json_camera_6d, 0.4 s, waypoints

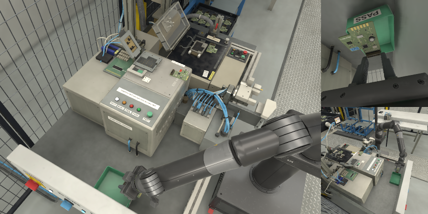R -139 293 930, -53 26 81, -47 70 -54, 31. Camera 1721, 6 -58 -81
{"arm": {"position": [-0.139, 0.293, 0.930], "rotation": [0.708, 0.661, 0.248, -0.468, 0.702, -0.537], "gripper": 0.031}}

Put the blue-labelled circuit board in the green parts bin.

{"arm": {"position": [-0.197, 0.301, 0.982], "rotation": [0.708, 0.661, 0.248, -0.468, 0.702, -0.537], "gripper": 0.027}}
